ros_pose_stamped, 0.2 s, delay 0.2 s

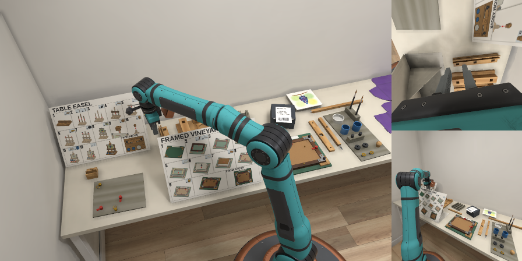R 605 492 984, 0 -1 -100, 98 21 0, 26. Base. Camera -475 451 2008, 70 -10 -70, -20 -98 -6
pose: {position: {x: 0.6049, y: 0.4920, z: 0.9841}, orientation: {x: 0.627, y: 0.779, z: -0.003, w: 0.004}}
gripper: {position: 0.0262}
base: {forward: 0.0000, left: 0.0000, turn_left: 0.000}

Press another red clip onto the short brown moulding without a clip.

pose: {position: {x: 0.5416, y: 0.6140, z: 0.9384}, orientation: {x: 0.618, y: 0.786, z: -0.001, w: 0.001}}
